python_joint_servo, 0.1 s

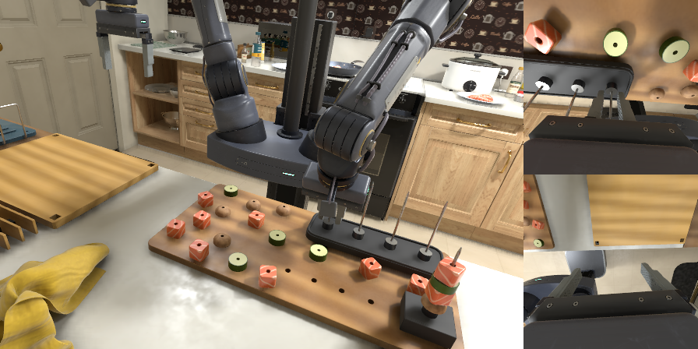R joints -18 -7 -23 103 -23 83 -2, 331 -339 262, 0 0 -100, 0 -100 0, 110. L joints 1 39 5 94 -22 75 15, 413 208 60, -40 2 -91, -6 -100 0, 24. Torso joints 521. Base. Camera 976 228 421, -85 -26 -46, -34 94 9
right.servo_j([-0.314, -0.126, -0.393, 1.790, -0.401, 1.450, -0.031])
right.gripper.move(0.110)
left.servo_j([0.019, 0.684, 0.081, 1.638, -0.383, 1.305, 0.267])
left.gripper.move(0.024)
torso.move(0.521)
base.move(0.000, 0.000, 0.000)

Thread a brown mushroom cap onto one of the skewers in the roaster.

left.servo_j([0.005, 0.713, 0.085, 1.564, -0.375, 1.351, 0.264])
